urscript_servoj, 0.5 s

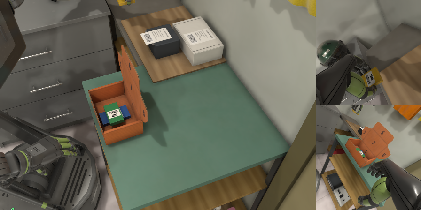R joints -24 69 22 132 99 -58 -34, 324 -245 901, 10 19 -98, 48 85 21, 70, tips 15 4 125, 21 89 126, 4 89 125, -13 90 122, -27 91 109. L joints 107 80 -111 100 66 -112 134, 359 549 925, 0 0 -100, 47 -88 0, 42, tips 15 -18 124, 21 -73 126, 5 -77 124, -13 -74 121, -28 -74 110. Torso joints 370. Base. Camera 699 -680 1728, -11 63 -77, 99 16 -1
servoj([-0.4141, 1.2019, 0.3794, 2.3094, 1.7232, -1.0058, -0.5861]) # right
rq_move(69) # right
set_thumb([0.015, 0.004, 0.125]) # right
set_index([0.021, 0.089, 0.126]) # right
set_middle([0.004, 0.089, 0.125]) # right
set_ring([-0.013, 0.090, 0.122]) # right
set_little([-0.027, 0.091, 0.109]) # right
servoj([1.8697, 1.3920, -1.9373, 1.7473, 1.1561, -1.9629, 2.3371]) # left
rq_move(144) # left
set_thumb([0.015, -0.018, 0.124]) # left
set_index([0.021, -0.073, 0.126]) # left
set_middle([0.005, -0.077, 0.124]) # left
set_ring([-0.013, -0.074, 0.121]) # left
set_little([-0.028, -0.074, 0.110]) # left
set_torso([0.370])
set_base([0.000, 0.000, 0.0000])

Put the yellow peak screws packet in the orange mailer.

servoj([-0.4144, 1.2017, 0.3815, 2.3099, 1.7238, -1.0068, -0.5854]) # right
set_thumb([0.015, 0.005, 0.125]) # right
set_index([0.021, 0.090, 0.126]) # right
set_ring([-0.013, 0.089, 0.121]) # right
servoj([1.9111, 1.2965, -2.0063, 2.3260, 1.1711, -1.9464, 2.4608]) # left
rq_move(183) # left
set_thumb([0.016, -0.031, 0.122]) # left
set_index([0.021, -0.063, 0.124]) # left
set_middle([0.004, -0.077, 0.124]) # left
set_ring([-0.013, -0.071, 0.121]) # left
set_little([-0.028, -0.073, 0.110]) # left
set_base([0.000, 0.000, 0.0001])
